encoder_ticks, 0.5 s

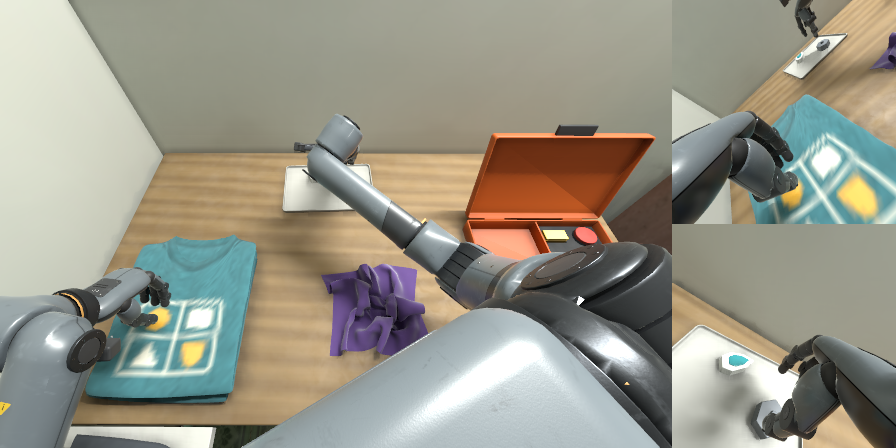R joints 19 25 -17 90 -3 -80 59, 630 -323 89, 2 -1 -100, 79 -62 2, 38, tips 17 9 124, 27 83 125, 6 44 75, -13 40 66. L joints -6 35 -19 136 31 -77 4, 437 165 127, -2 1 -100, -81 58 2, 14, tips 17 -31 124, 25 -62 125, 6 -62 125, -14 -63 121. Torso joints 710. Base. Camera 115 -35 655, 51 -28 -81, -47 -88 0
2267,2333,1853,3070,2014,1138,2725,38,17,9,124,27,83,125,6,44,75,-13,40,66,1981,2448,1827,3601,2405,1166,2091,14,17,-31,124,25,-62,125,6,-62,125,-14,-63,121,710,0,0,2048

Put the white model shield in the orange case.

2406,2315,1812,2892,2092,1257,2625,39,17,9,124,27,83,125,6,43,74,-13,40,66,1981,2448,1826,3601,2405,1167,2092,14,17,-31,124,25,-62,124,6,-61,124,-14,-63,121,711,0,0,2048
